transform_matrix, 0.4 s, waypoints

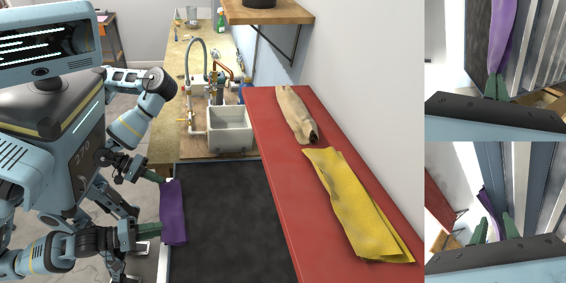R 385 -221 8, 92 37 -15, -14 -6 -99, 34. L 349 -45 36, 86 -3 -51, -51 2 -86, 2. Base. Camera 590 -599 746, -6 74 -67, 100 9 0
right matrix: 0.375 -0.139 0.917 0.385 -0.927 -0.062 0.370 -0.221 0.006 -0.988 -0.152 0.008; gripper: 0.034
left matrix: -0.040 -0.512 0.858 0.349 -0.999 0.020 -0.035 -0.045 0.000 -0.859 -0.512 0.036; gripper: 0.002
base: 0.000 0.000 0.000

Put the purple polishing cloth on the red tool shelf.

right matrix: 0.375 -0.140 0.917 0.392 -0.927 -0.062 0.370 -0.214 0.005 -0.988 -0.153 0.007
left matrix: -0.031 -0.508 0.861 0.346 -1.000 0.017 -0.026 -0.045 -0.001 -0.861 -0.508 0.037; gripper: 0.000
